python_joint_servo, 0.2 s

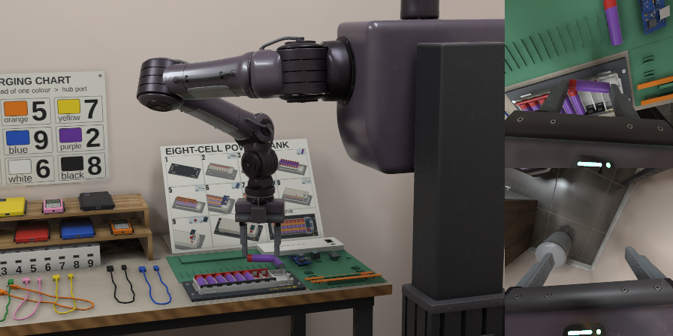R joints 29 5 13 87 -4 -116 54, 559 -332 174, 0 0 -100, 90 44 0, 110. L joints 84 52 -113 112 -65 -14 -55, 389 218 67, 0 0 -100, -38 -93 0, 64. Torso joints 798. Base. Camera -1245 680 576, 95 -26 -18, -27 -96 -1
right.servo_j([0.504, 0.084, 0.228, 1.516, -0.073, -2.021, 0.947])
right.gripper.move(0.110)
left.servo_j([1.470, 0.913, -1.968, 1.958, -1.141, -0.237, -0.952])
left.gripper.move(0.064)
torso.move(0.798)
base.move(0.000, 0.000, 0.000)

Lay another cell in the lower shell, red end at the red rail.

left.servo_j([1.522, 0.949, -2.047, 2.019, -1.105, -0.244, -1.386])
left.gripper.move(0.053)
